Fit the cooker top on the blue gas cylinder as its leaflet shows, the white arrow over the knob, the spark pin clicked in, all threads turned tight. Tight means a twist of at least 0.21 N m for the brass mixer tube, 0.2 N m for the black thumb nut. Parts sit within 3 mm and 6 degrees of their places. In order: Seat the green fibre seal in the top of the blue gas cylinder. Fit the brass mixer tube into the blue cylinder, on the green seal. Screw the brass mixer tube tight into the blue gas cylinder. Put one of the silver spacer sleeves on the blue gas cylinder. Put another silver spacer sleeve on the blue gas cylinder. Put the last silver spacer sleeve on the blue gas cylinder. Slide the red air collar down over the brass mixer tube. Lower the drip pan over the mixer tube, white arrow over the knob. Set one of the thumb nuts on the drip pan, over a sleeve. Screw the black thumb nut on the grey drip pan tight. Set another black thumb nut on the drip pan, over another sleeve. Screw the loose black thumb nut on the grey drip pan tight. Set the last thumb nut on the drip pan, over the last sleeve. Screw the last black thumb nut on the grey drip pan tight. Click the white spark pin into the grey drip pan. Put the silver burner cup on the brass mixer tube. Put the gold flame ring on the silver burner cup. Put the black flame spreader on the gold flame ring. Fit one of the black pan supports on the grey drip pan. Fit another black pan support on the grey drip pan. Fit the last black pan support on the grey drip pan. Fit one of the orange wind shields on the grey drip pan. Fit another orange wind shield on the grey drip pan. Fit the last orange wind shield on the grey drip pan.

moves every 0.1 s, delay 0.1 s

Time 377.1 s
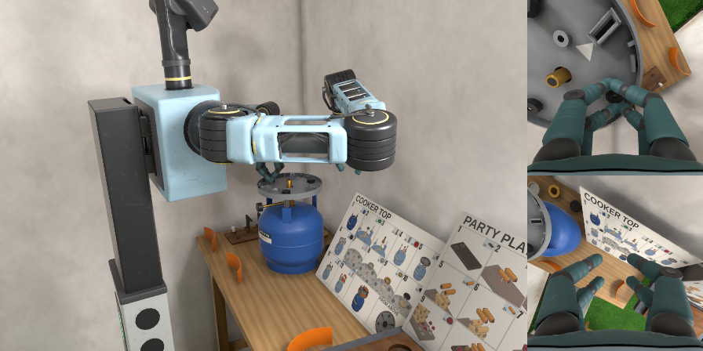C518 R554584529517596521577501436032t519476631i519524631m481524631r481476631e545545442 L499615607500600500416500554000t519499627i519492632m481501627r481508632e427563632

L499500499500576500500
L499500499500576500500
L499500499500575500500
L499500498500575500500
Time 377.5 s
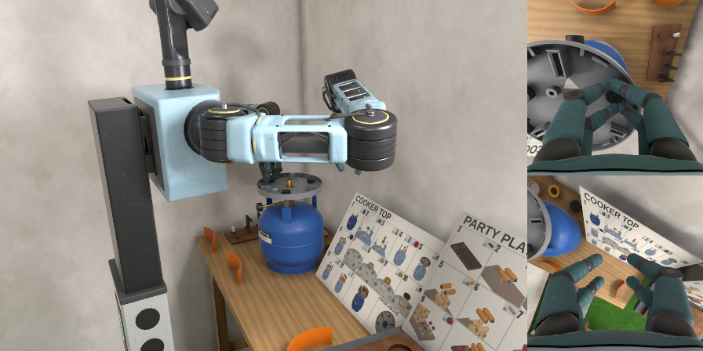C518 R554584529517596521577501436032t519476631i519524631m481524631r481476631e545545442 L499615607500600500476500597000t519499627i519492632m481501627r481508632e427562633

L499500498500575500500
L499500498500576500500
L499500498500576500500
L499500499500576500500e502495501
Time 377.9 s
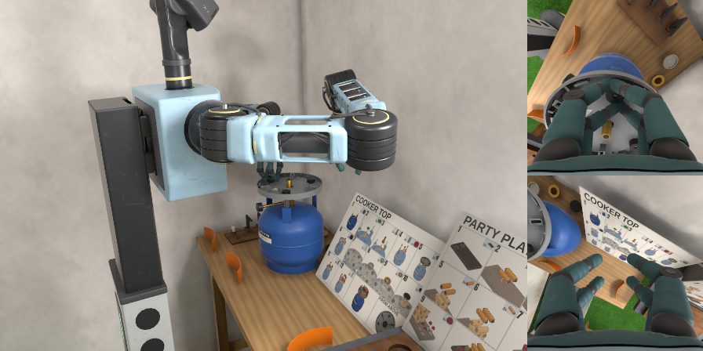C518 R554584529517596521577501436032t519476631i519524631m481524631r481476631e545545442 L499615607499600500566500575000t519499627i519492632m481501627r481508632e427561633

L499500499500576500500
L499500499500563500500
L499501500500540499500
Lt499481487i500540466m500530475r500459466
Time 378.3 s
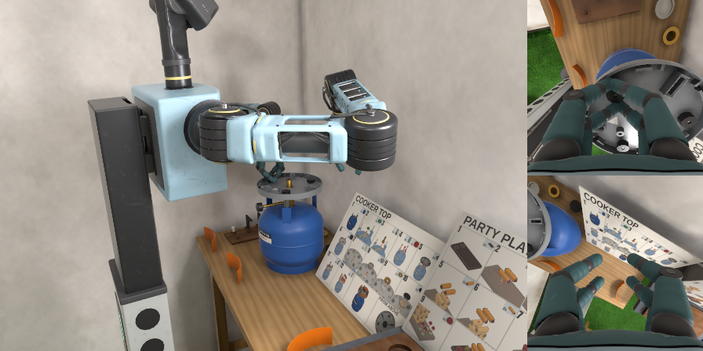C518 R554584529517596521577501436032t519476631i519524631m481524631r481476631e545545442 L499615607499600500599501512000t519499626i519492632m481501627r481508632e427560633

Lt499479485i500543462m500533471r500457461
L500500499500501500500
hold
hold
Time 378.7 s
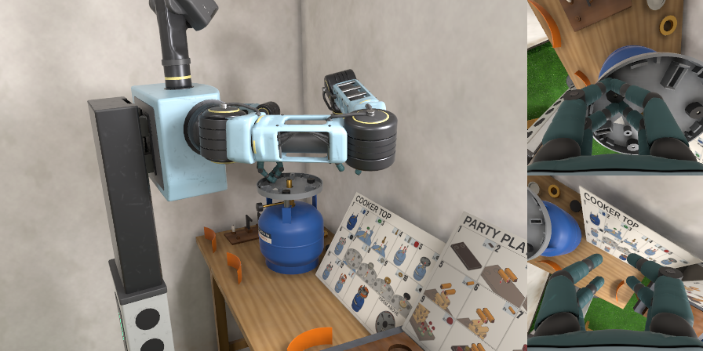C518 R554584529517596521577501436032t519476631i519524631m481524631r481476631e545545442 L499615607499600500600501507000t519499626i519492632m481501627r481508632e427560633

L499499499i500542462m500532471
L499498499t499487491i500534474m500524482r500466473
L500495499t499502500i500513491m500503497r500487491
L501493498500496500500t500514505i500495499m500487504r500505499
L500491499500476500500t500514504i500493499m500485504r500506499
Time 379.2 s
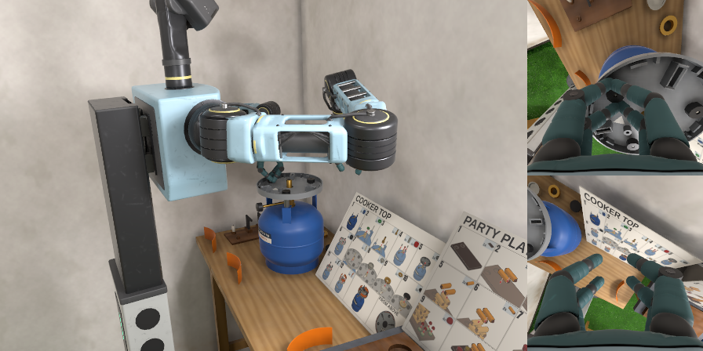C518 R554584529517596521577501436032t519476631i519524631m481524631r481476631e545545442 L499614607499600500600501508000t519503627i519491631m481498627r481509631e427559633

L499491499500452500500t500511504i500494500
L498493500500433500500m500493502
L498496500500425500500
L499499499500423500500t500501500
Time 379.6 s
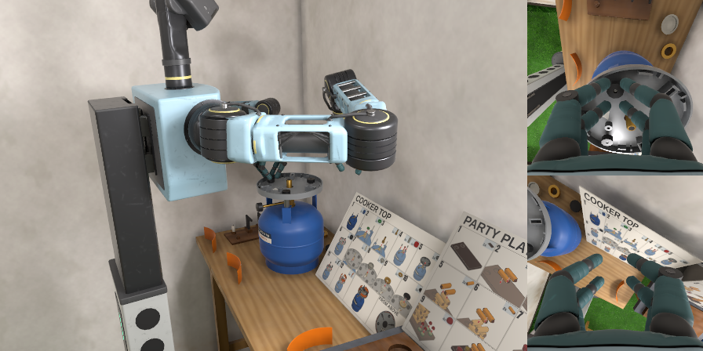C518 R554584529517596521577501436032t519476631i519524631m481524631r481476631e545545442 L499612607500600500576500565012t519514631i519486631m481486631r481514631e427560633

L499500499500422500500
L500500499500422500500
L499499499500422500500e501500500
L499499499500422500500
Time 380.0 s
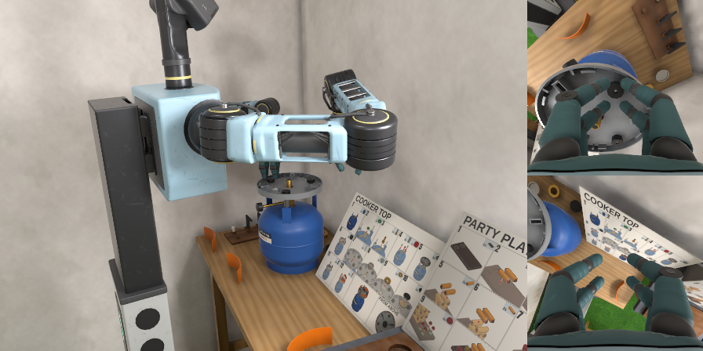C518 R554584529517596521577501436032t519476631i519524631m481524631r481476631e545545442 L499612607500600500498500600013t519515631i519486631m481486631r481515631e427561633

L499499499500422501500
L499499499500423500500
L499500499500423500500
L499501500500423500500
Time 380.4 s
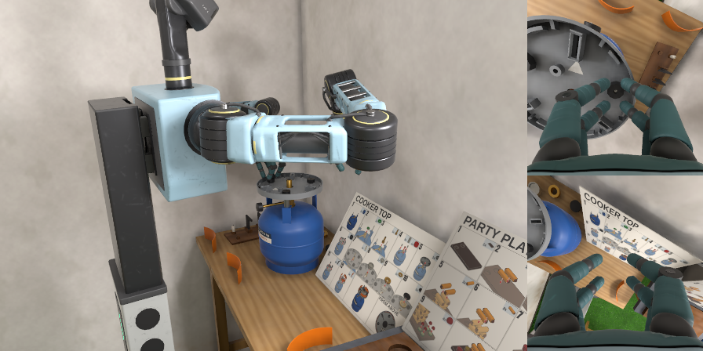C518 R554584529517596521577501436032t519476631i519524631m481524631r481476631e545545442 L499612607500600500422500562013t519515631i519486631m481486631r481515631e427561633

L499501499500422500500
L499503499500422500500
L499506499500422500500
L499507499500422500500e500504499
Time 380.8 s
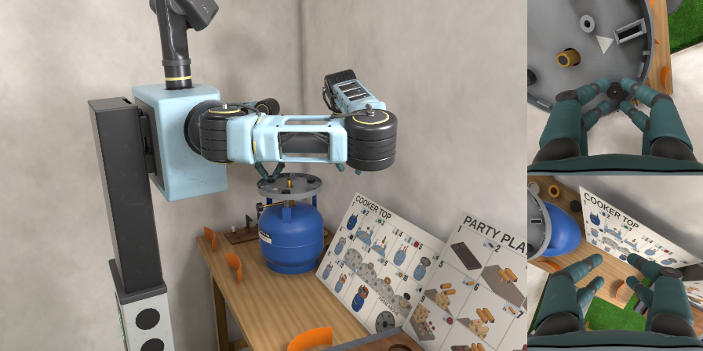C518 R554584529517596521577501436032t519476631i519524631m481524631r481476631e545545442 L499613607500600500402500479013t519515631i519486631m481486631r481514631e427563632

L499507500500426500500
L499505499500447500500
L499503500500471500500r500503501
Lr500502501
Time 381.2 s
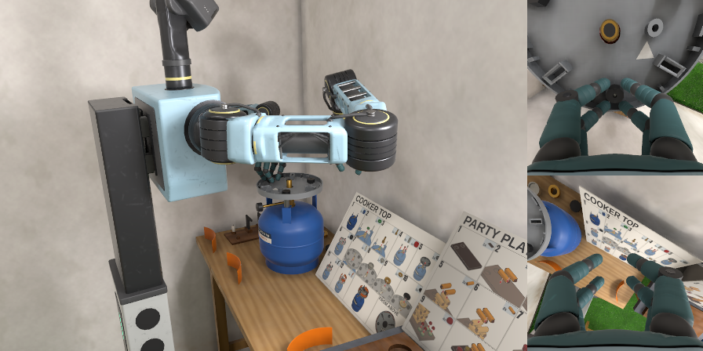C518 R554584529517596521577501436032t519476631i519524631m481524631r481476631e545545442 L499615607500600500435500424013t519515631i519486631m481486631r481514631e427564632

hold
hold
hold
Lt500495500i500504500m500505500r500494500
hold
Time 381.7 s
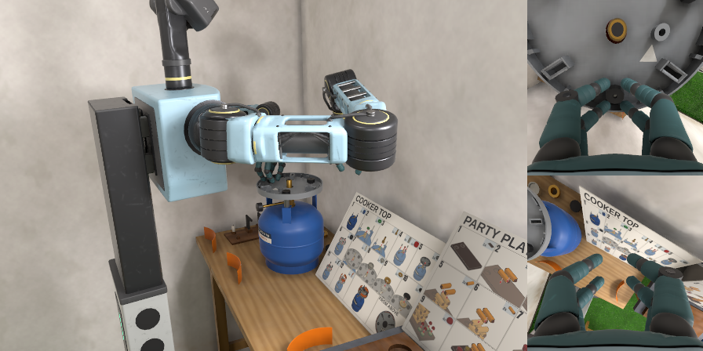C518 R554584529517596521577501436032t519476631i519524631m481524631r481476631e545545442 L499615607500600500438500421012t519514631i519486631m481486631r481515631e427564632

L499500499t500495500i500504500r500494500
Lt500495500i500505500m500505500r500494500
Lt500495500m500505500r500494500
Lt500495500i500505500m500505500r500499499
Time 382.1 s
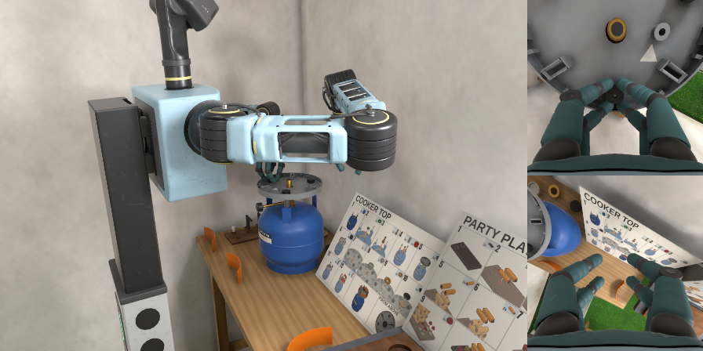C518 R554584529517596521577501436032t519476631i519524631m481524631r481476631e545545442 L499615607500600500438500421001t519508631i519491631m481491631r481508632e427564632

Lt499500500i500505500m500499500r500500499
Lt500489494i500517491m500518491r500481490
Lt500478486i500531478m500532477r500466477
L499500499t500478486i500531477m500533477r500466477
L499499499500512500500
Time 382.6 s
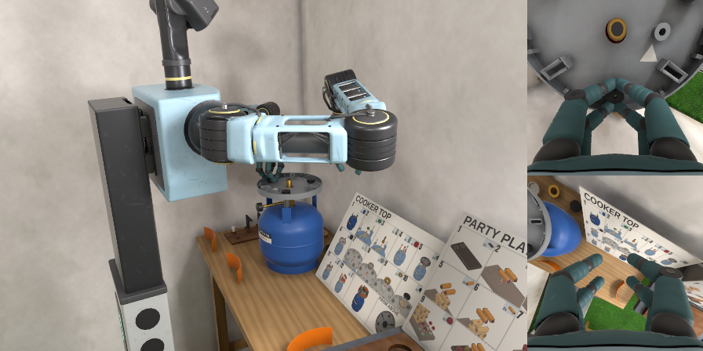C518 R554584529517596521577501436032t519476631i519524631m481524631r481476631e545545442 L499615607500600500438500422000t519505630i519495630m481494631r481504630e427564632

L499499499500533500500i500529479
L499499499500554499500
L499499499500566499500t500479487i500529477m500532476r500471477
L500499499500570499500t499477485i500533473m500535472r500468473
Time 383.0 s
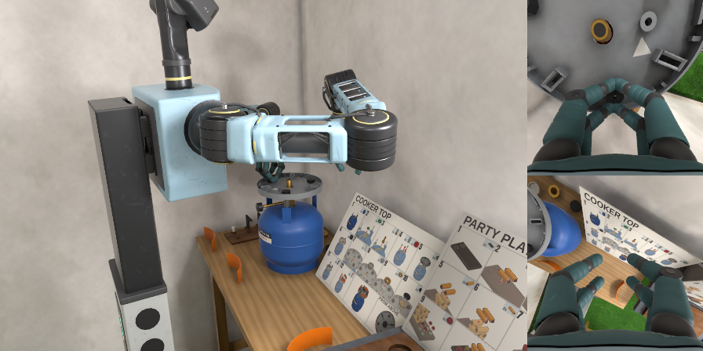C518 R554584529517596521577501436032t519476631i519524631m481524631r481476631e545545442 L499615607500600500413500450000t519503629i519497629m481495630r481501629e426564632

L500499499500571500500t499475482i500536469m500538467r500465469
L500499499500572500500t499474481i500537466m500539464r500464466
L500499498500572500500
L500499498500572500500
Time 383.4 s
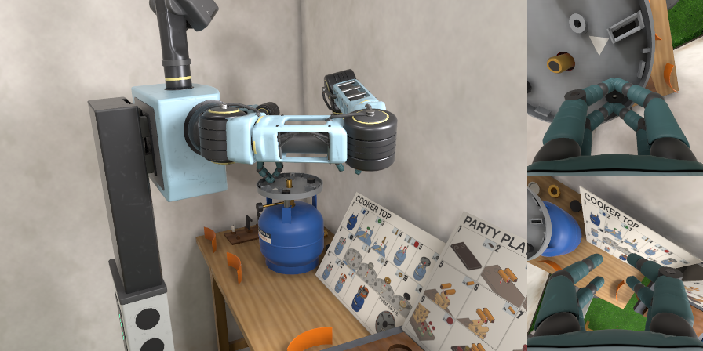C518 R554584529517596521577501436032t519476631i519524631m481524631r481476631e545545442 L499615607500600500404500528000t519503629i519496630m481495630r481501628e426563632

L500499498500572500500r500464467e503496501
L499499498500572500500
L499499498500572500500m500540464
L499499498500572500500
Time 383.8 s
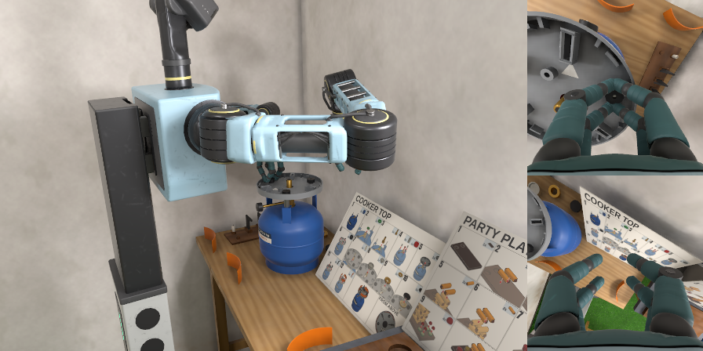C518 R554584529517596521577501436032t519476631i519524631m481524631r481476631e545545442 L499615607500600499446500584000t519502628i519496630m481494631r481501629e427562633

L499499498500572500500
L499499498500572500500
L499499497500572499500
L499499497500572500500
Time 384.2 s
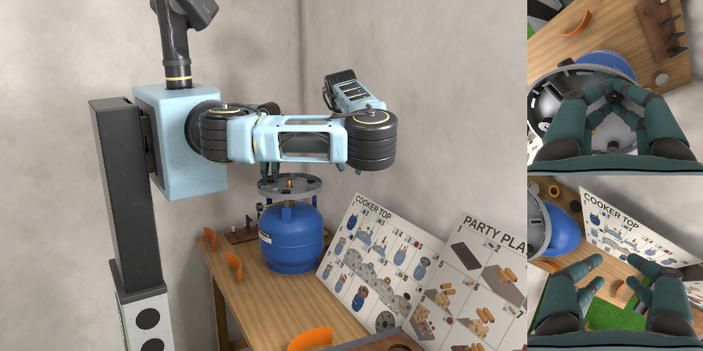C518 R554584529517596521577501436032t519476631i519524631m481524631r481476631e545545442 L499615607500600499525501597000t519503629i519495630m481494631r481501628e427561633

L499499497500572500500m500541463
L498499497500571500500e503495501
L498499498500571499500
L498499498500559499500m500542462
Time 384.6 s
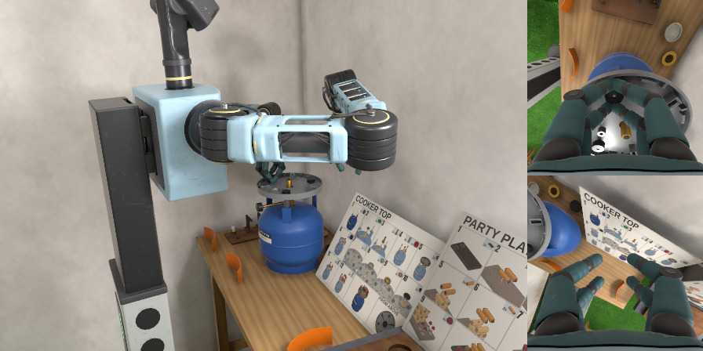C518 R554584529517596521577501436032t519476631i519524631m481524631r481476631e545545442 L499615607499600500587501549000t519502628i519495630m481492632r481501628e427560633

L498499498500538500500
L498499498500518500500
Li500540464
Lt499477484
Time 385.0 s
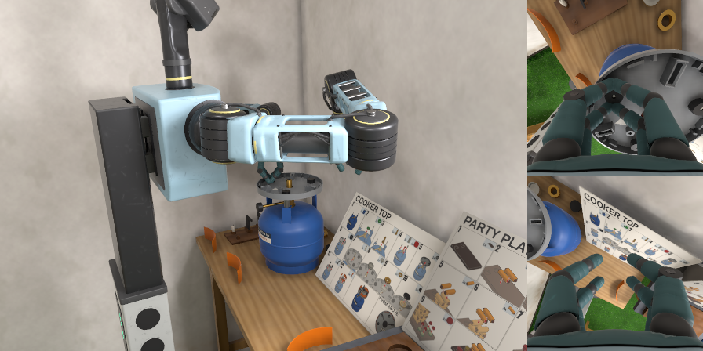C518 R554584529517596521577501436032t519476631i519524631m481524631r481476631e545545442 L499616607500600500600500497000t519501627i519494630m481492632r481501628e427559633

hold
Li500539465m500542463r500465468
L497498499t499486491i500530477m500532476r500475480
L497496499t499506500i500506494m500507493r500500497
L497493499t499520504i500487500m500486500r500521503
L498490499t500521503i500483501m500484500r500522503
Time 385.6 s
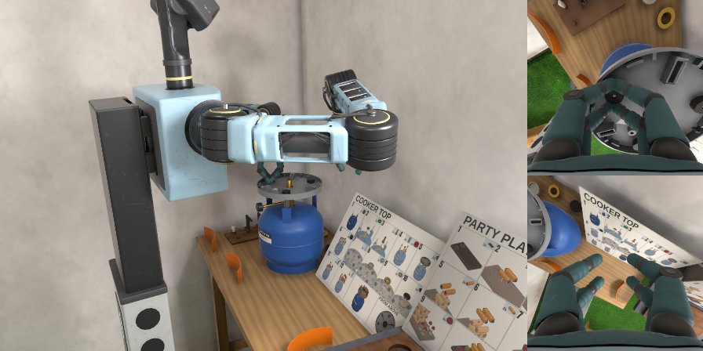C518 R554584529517596521577501436032t519476631i519524631m481524631r481476631e545545442 L499615607500600500600500497000t519507628i519495628m481494628r481504628e427559633

L499489499t500520503i500478503m500480502r500522503
L499491499501496500500t500508501m500489501r500511501
L497494500504479501500t500502500i500487501m500496500
L495496500508459502500i500498500r500500501
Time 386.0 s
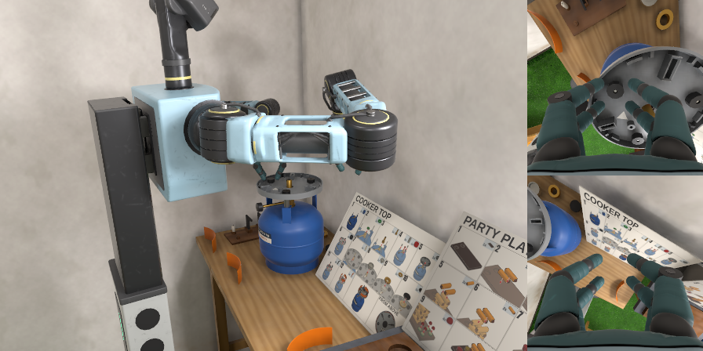C518 R554584529517596521577501436032t519476631i519524631m481524631r481476631e545545442 L499612607500600501600500503034t519525631i519475631m481476631r481524631e427558633

L494497499511444503500t500499500i500502500r500499500
L494498499511437505500t500499500
L495498499511435507500
L495498500509434509500
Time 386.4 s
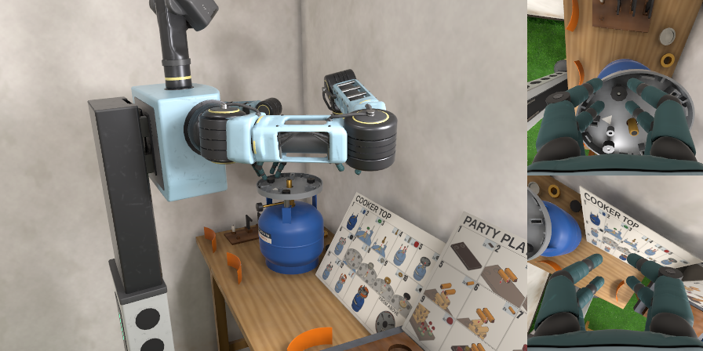C518 R554584529517596521577501436032t519476631i519524631m481524631r481476631e545545442 L497611607491599510577501564031t519523631i519476631m481477631r481523631e432561633

L494498500508434510500e521501497
L494498501506438510500e516490500
L495501501504455508500e511488501
L497504500
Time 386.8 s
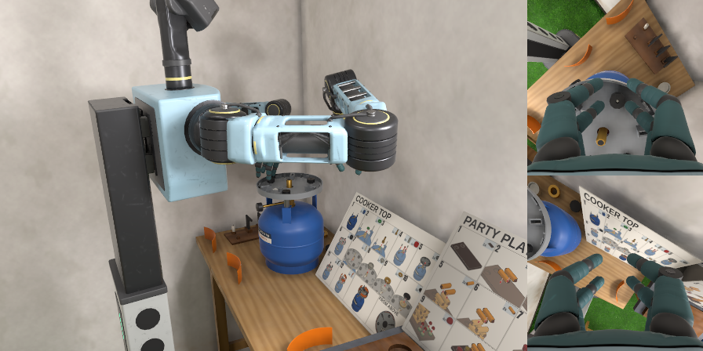C518 R554584529517596521577501436032t519476631i519524631m481524631r481476631e545545442 L495611607474597504518501598031t519523631i519477631m481477631r481523631e437560632

L498507499
L499507499
L499506499
L500505499
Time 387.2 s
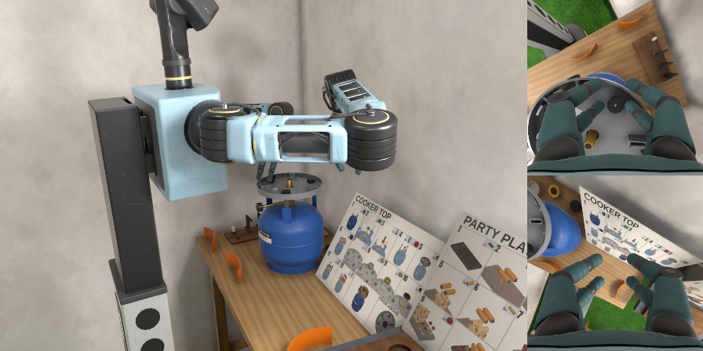C518 R554584529517596521577501436032t519476631i519524631m481524631r481476631e545545442 L494613607472596502510501599031t519523631i519477631m481477631r481523631e438560632

hold
hold
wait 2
Lm500509501r500490500
Lm500518494r500482494
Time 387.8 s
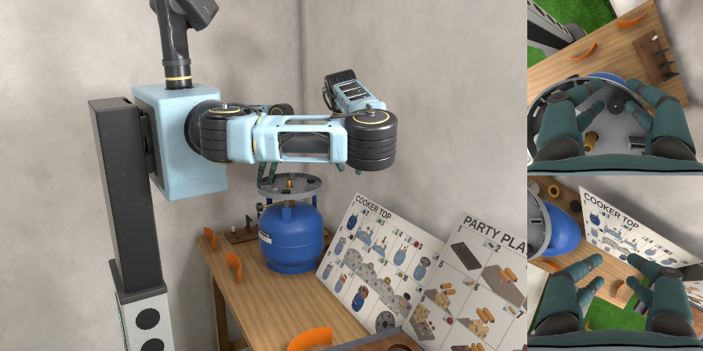C518 R554584529517596521577501436032t519476631i519524631m481524631r481476631e545545442 L495614607472596502511501599031t519523631i519477631m481477631r481523631e438560632

Lm500518494r500492498
Lm500518493r500491500
L499499499r500482493
Lm500517493r500482493
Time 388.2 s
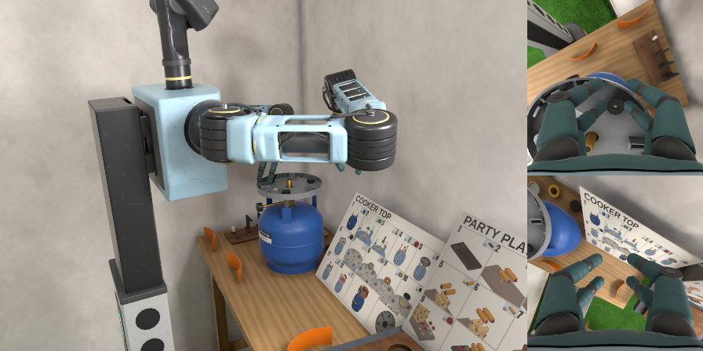C518 R554584529517596521577501436032t519476631i519524631m481524631r481476631e545545442 L495614607472596502511501599031t519523631i519477631m481482630r481521631e438560632

Lr500481492
Lm500517493r500482493
Lr500483493
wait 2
L500499501500515500500
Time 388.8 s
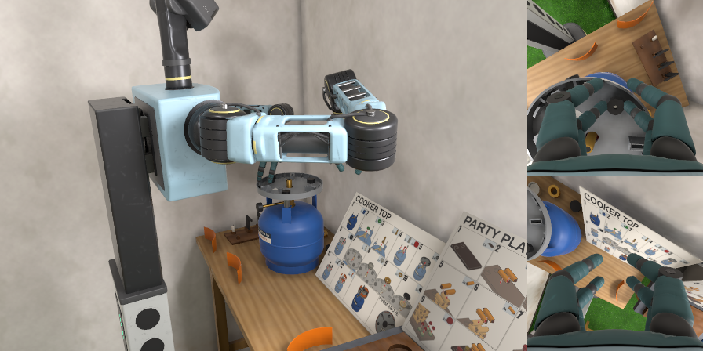C518 R554584529517596521577501436032t519476631i519524631m481524631r481476631e545545442 L495614607472596502511501599031t519523631i519477631m481482631r481520631e438560632

L500499503500531500500
L501499505500543500500
L501500505500548500500i500506499
L502500506500549499500i500509498
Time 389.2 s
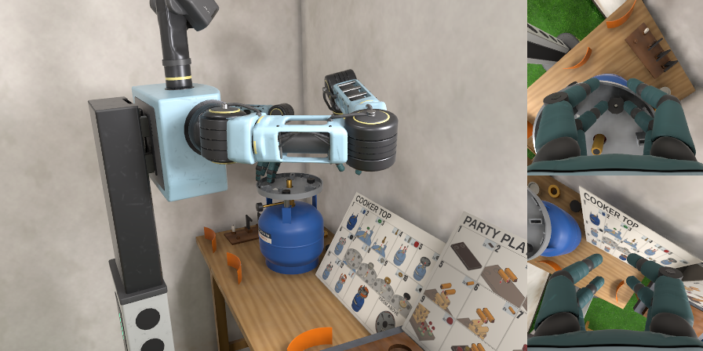C518 R554584529517596521577501436032t519476631i519524631m481524631r481476631e545545442 L495614608473596509536501593035t519523631i519472631m481483630r481519631e439560632

L503500505500549499500i500502500
L504499504500549499500
L504499503500549500500
L504499502500549500500
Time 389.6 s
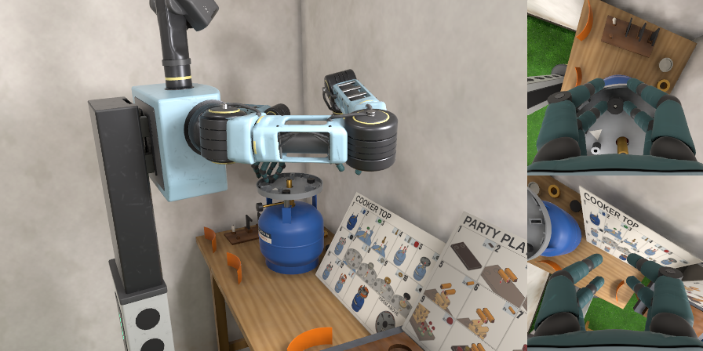C518 R554584529517596521577501436032t519476631i519524631m481524631r481476631e545545442 L496614610483596521580501560029t519523631i519478630m481482630r481519631e437559633

L505499500500547499500t499502500
L505500498500535499500t499506501m500515494
Lt499502501
hold
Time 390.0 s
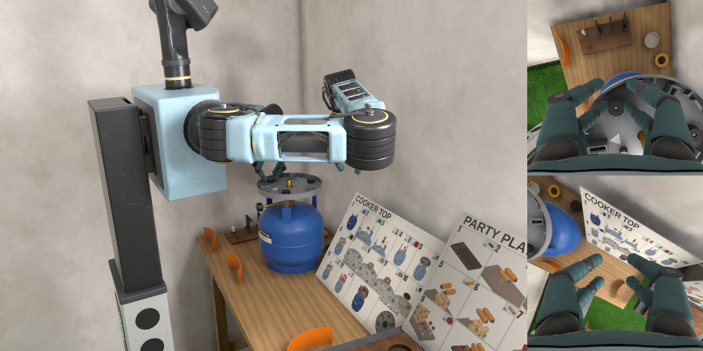C518 R554584529517596521577501436032t519476631i519524631m481524631r481476631e545545442 L498614612496596527599500513030t519523631i519477631m481483630r481519631e434557633

Lt500499500
hold
hold
L502499497500514500500
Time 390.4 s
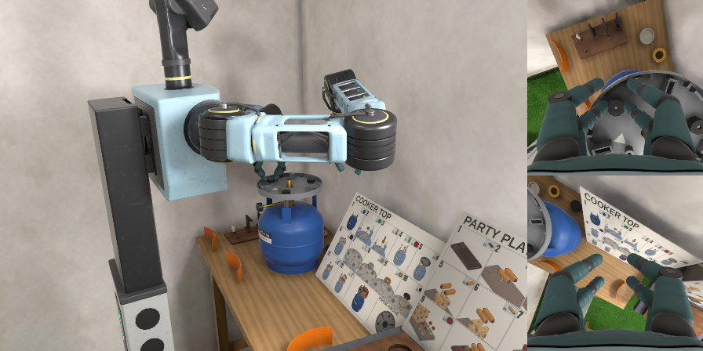C518 R554584529517596521577501436032t519476631i519524631m481524631r481476631e545545442 L498614612498596528600500507030t519523631i519477631m481483630r481519631e433557634

L503499497500526500500
L503499497500526500500
hold
hold
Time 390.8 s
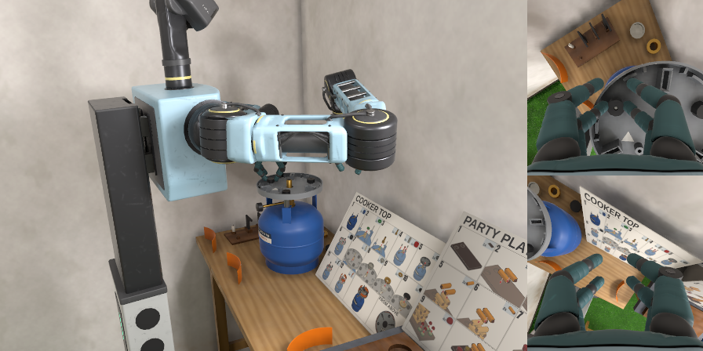C518 R554584529517596521577501436032t519476631i519524631m481524631r481476631e545545442 L499614612504596528599501484030t519523631i519477631m481483630r481519631e431556634

hold
hold
L501499497499513500500
L502499496499524500500
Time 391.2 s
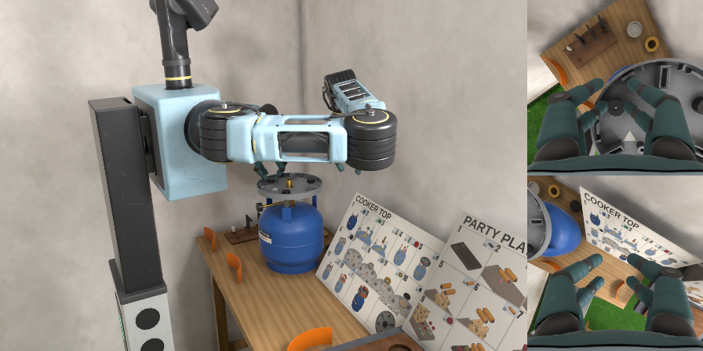C518 R554584529517596521577501436032t519476631i519524631m481524631r481476631e545545442 L499614612505596528598501481030t519523631i519477631m481483630r481519631e430556634

L502499496500523500500
L500500497500514500500
hold
L499500498
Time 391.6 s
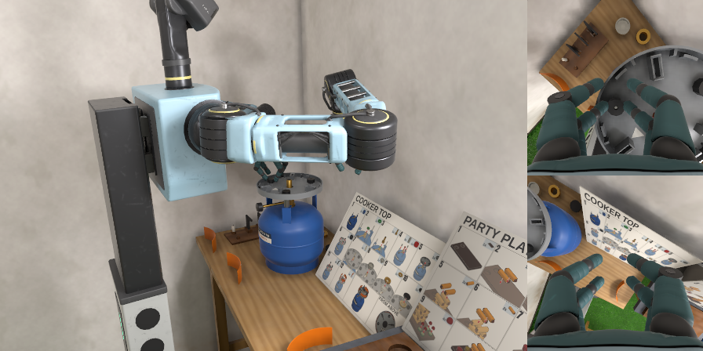C518 R554584529517596521577501436032t519476631i519524631m481524631r481476631e545545442 L500614611511596526592501460030t519523631i519477631m481483630r481519631e428555634

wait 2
Lm500491500r500505500
Lm500490499r500508500
Lr500510500
Lm500488500r500506500
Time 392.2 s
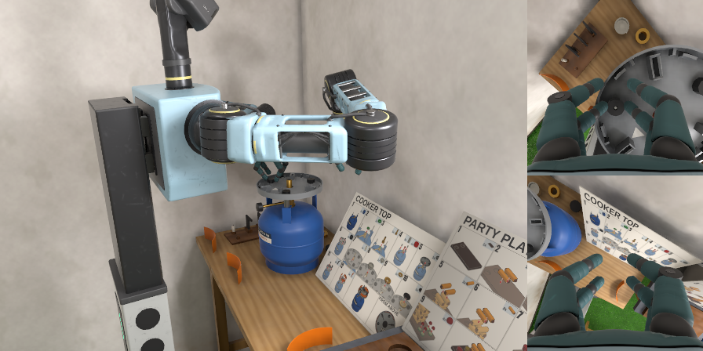C518 R554584529517596521577501436032t519476631i519524631m481524631r481476631e545545442 L501614611511596526591501459030t519523631i519477631m481481629r481524631e428555634

Lm500486501r500499500
Lm500484503r500495500
Lm500487503
Lm500490503
Lm500492503
Lm500495503r500499500
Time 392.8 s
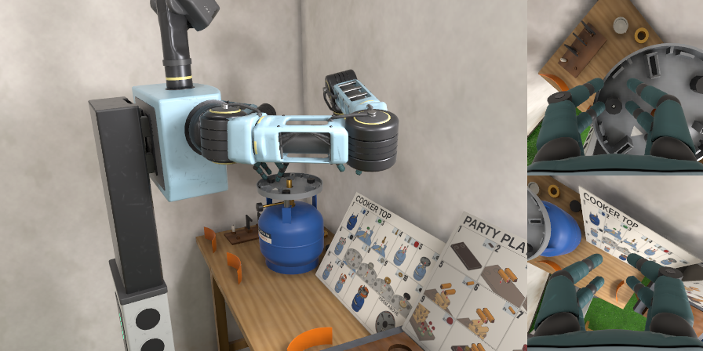C518 R554584528517596521577501436032t519476631i519524631m481524631r481476631e545545442 L501614611511596526591501459030t519523631i519477631m481478629r481523631e428555634

Lm500496503
Lm500495503
Lm500493503
Lm500490503
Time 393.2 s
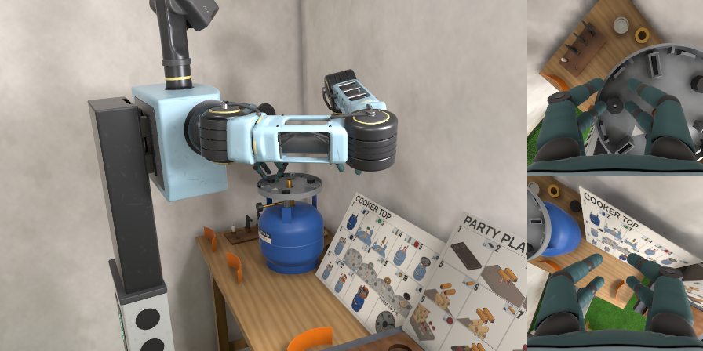C518 R554584529517596521577501436032t519476631i519524631m481524631r481476631e545545442 L501613611511596526591501459030t519523631i519477631m481480630r481522631e428555634

L498499500m500496501r500501500
L498495500m500496501
L498492500e501494501
L498490500m500495501
L497491499500488500500m500496501
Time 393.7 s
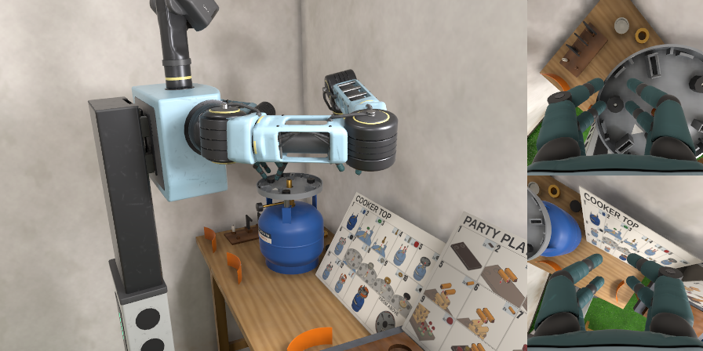C518 R554584529517596521577501436032t519476631i519524631m481524631r481476631e545545442 L500612611511596526591501459030t519523631i519477631m481478631r481523631e428555634

L496494497500467500500m500499500
L496497495500447500500m500501500
L495499495500436500500
L494500494500432500500
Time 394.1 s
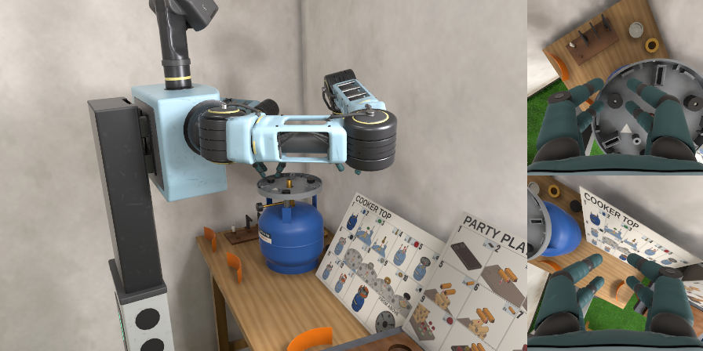C518 R554584529517596521577501436032t519476631i519524631m481524631r481476631e545545442 L499610610498596527600500505030t519523631i519477631m481476631r481523631e434555634

L494500495501431500500
L493500495501430500500
L493499495501430500500e510505497
L493499496500430500500e503502499
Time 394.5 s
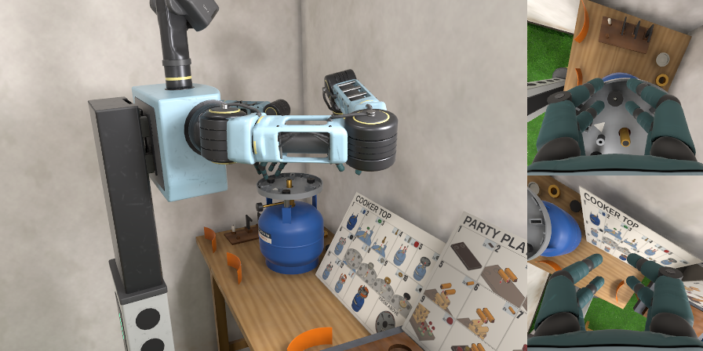C518 R554584529517596521577501436032t519476631i519524631m481524631r481476631e545545442 L497610608480596518566500575030t519523631i519477631m481476631r481523631e439559632

L492500496500430500500
L493501497500442500500
L495504498500463500500
L498506499
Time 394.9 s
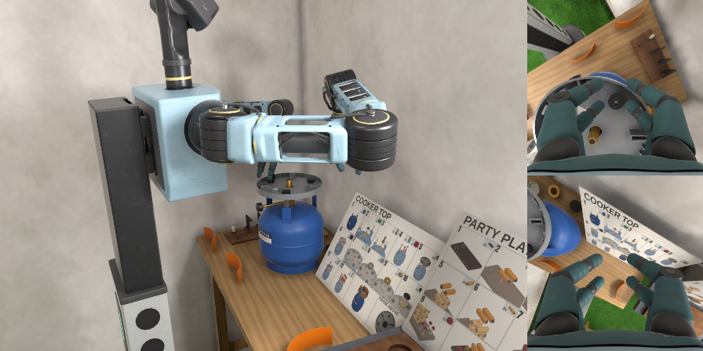C518 R554584529517596521577501436032t519476631i519524631m481524631r481476631e545545442 L495611607473596501505500600030t519523631i519477631m481476631r481523631e438559633

L499507499
L500507499
L499506499
L499504499
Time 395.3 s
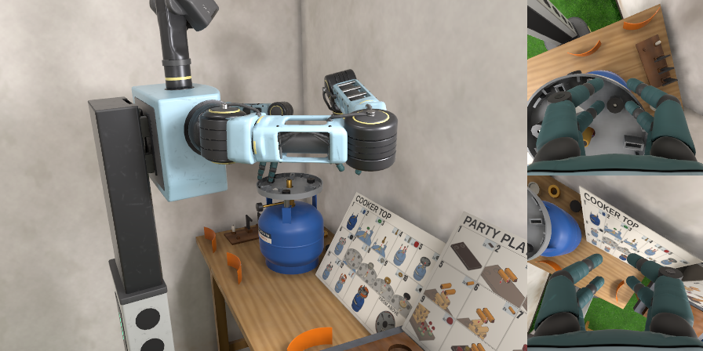C518 R554584529517596521577501436032t519476631i519524631m481524631r481476631e545545442 L495613607473596500500500600030t519523631i519477631m481476631r481523631e437560632

hold
hold
hold
Lm500508500r500492500
Lm500517495r500483495
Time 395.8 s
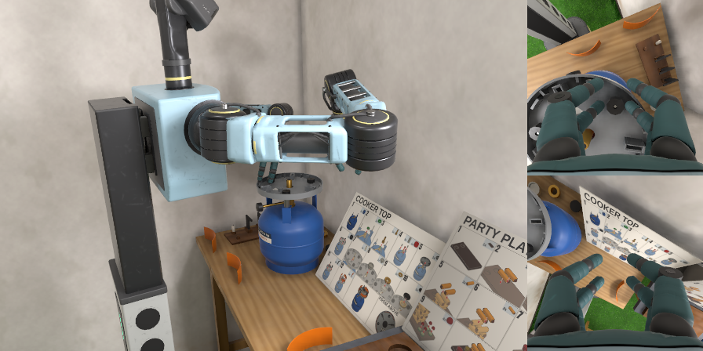C518 R554584529517596521577501436032t519476631i519524631m481524631r481476631e545545442 L494614607473596500500500600030t519523631i519477631m481478631r481522631e437560632

Lm500518494r500482494
Lm500518493r500495500
Lr500483493
Lr500482493
Lr500481492
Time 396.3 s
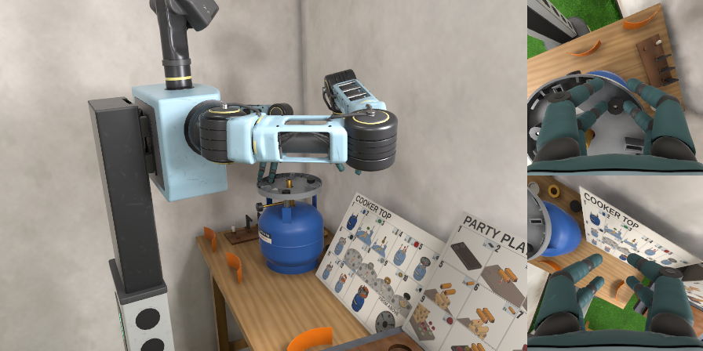C518 R554584529517596521577501436032t519476631i519524631m481524631r481476631e545545442 L494614607473596500501500600030t519523631i519477631m481483630r481519631e437560632

hold
hold
L500499501500515500500
L500499503500530500500
L501499505501542500500
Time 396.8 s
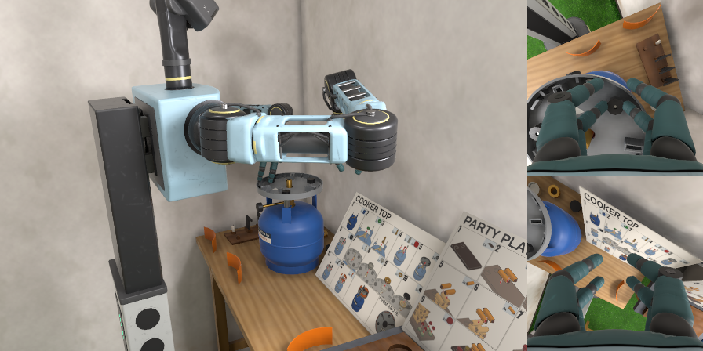C518 R554584529517596521577501436032t519476631i519524631m481524631r481476631e545545442 L494614607473596501503500600030t519523631i519477631m481483631r481518631e437560632

L501499505501546500500
L502500505501547500500i500501500
L502500505500545500500
L501500503500532500500
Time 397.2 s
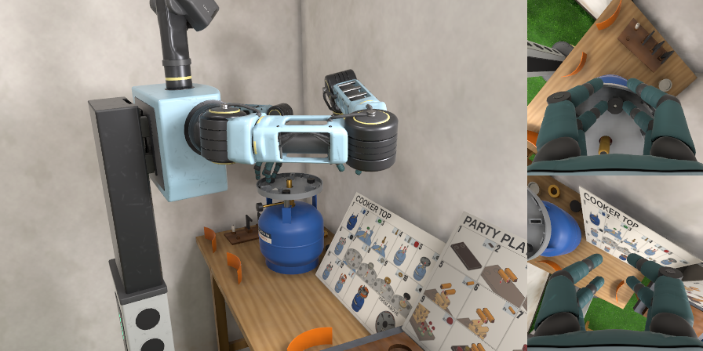C518 R554584529517596521577501436032t519476631i519524631m481524631r481476631e545545442 L495614609477596515556500583030t519523631i519477631m481482631r481518631e438559632

L500499502500518500500
hold
hold
hold
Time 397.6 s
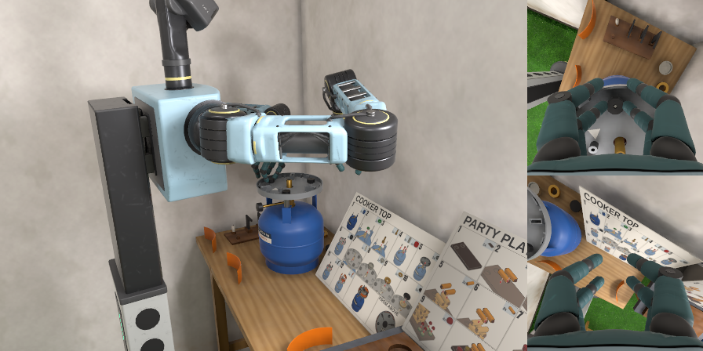C518 R554584529517596521577501436032t519476631i519524631m481524631r481476631e545545442 L496614610481596520572500569030t519523631i519477631m481482631r481518631e438559633

hold
Lm500491500r500507500
Lm500489500r500511500
Lm500490499r500511499
L499500499m500493500r500507500
